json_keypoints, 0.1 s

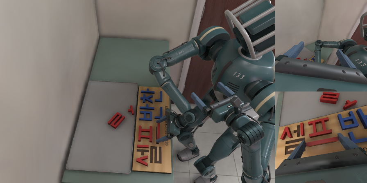R 431 -17 856, 61 -32 -72, -46 -89 0, 107. L 346 124 1290, 5 -100 -7, -100 -5 0, 110. Base. Camera 825 531 1946, -28 -59 -76, -91 41 2
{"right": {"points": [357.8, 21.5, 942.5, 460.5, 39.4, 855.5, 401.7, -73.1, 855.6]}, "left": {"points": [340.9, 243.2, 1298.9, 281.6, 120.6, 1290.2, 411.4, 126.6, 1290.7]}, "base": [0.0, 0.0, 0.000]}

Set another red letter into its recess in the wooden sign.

{"right": {"points": [358.8, 21.4, 939.5, 459.3, 35.2, 852.5, 404.9, -68.9, 852.6]}, "left": {"points": [341.2, 243.2, 1298.6, 281.9, 120.7, 1290.0, 411.7, 126.6, 1290.5]}}
